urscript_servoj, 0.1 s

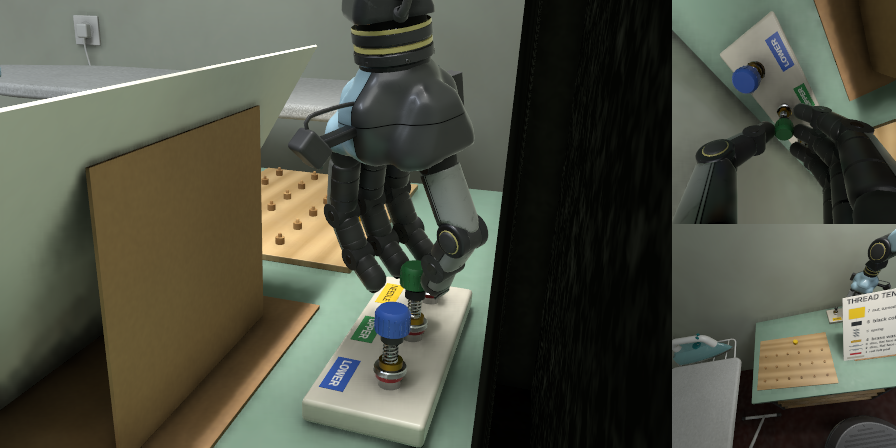R joints 37 54 43 97 -40 39 -118, 794 -43 857, 13 15 -98, -77 64 0, 23, tips 0 -24 176, 30 21 177, 0 22 178, -30 20 178. Torso joints 496. Camera 843 -566 1077, -21 92 -34, 97 23 2
servoj([0.6387, 0.9376, 0.7571, 1.6894, -0.6958, 0.6762, -2.0598])
rq_move(217)
set_thumb([0.000, -0.024, 0.176])
set_index([0.030, 0.021, 0.177])
set_middle([0.000, 0.022, 0.178])
set_ring([-0.030, 0.020, 0.178])
set_torso([0.496])

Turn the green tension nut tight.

servoj([0.5748, 0.8828, 0.6643, 1.7213, -0.6602, 0.6014, -1.8152])
rq_move(242)
set_thumb([0.000, -0.017, 0.174])
set_index([0.030, 0.020, 0.177])
set_middle([0.000, 0.017, 0.177])
set_ring([-0.030, 0.019, 0.177])
